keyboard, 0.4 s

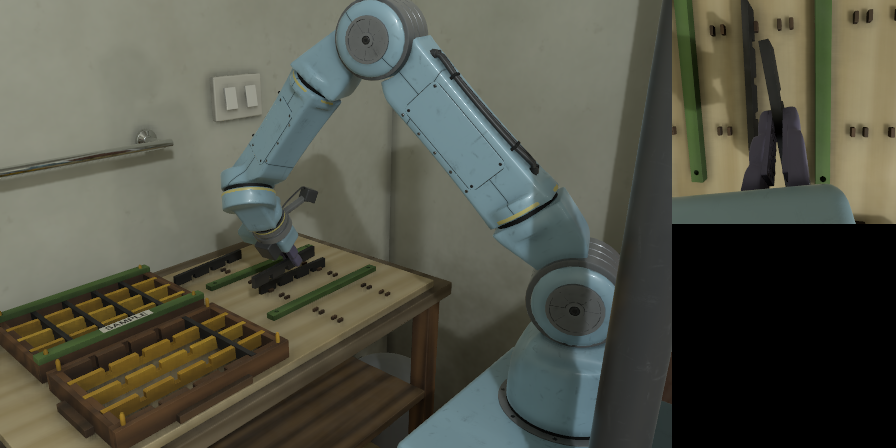R -81 414 987, 31 82 48, 84 0 -55, 7. Base. Camera 500, 0 33 94, 100 1 0

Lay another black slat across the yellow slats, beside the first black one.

> a46 r12 s65 q24 x7
